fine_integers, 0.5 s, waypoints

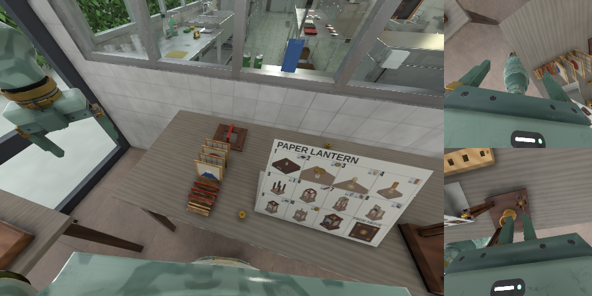R 235 -772 1034, 16 -3 -99, -16 -99 0, 19. L 349 364 1137, 0 0 -100, 57 -82 0, 110. Base. Camera 128 6 1412, 64 5 -77, 8 -100 0
23548,-77185,103422,31067,-2564,2571,1881,34879,36408,113656,29969,9395,-37,11000,0,0,0

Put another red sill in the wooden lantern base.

29894,-59377,105677,31437,2324,2574,1881,34893,36431,113648,29959,9391,-41,11000,-4,-2,-1
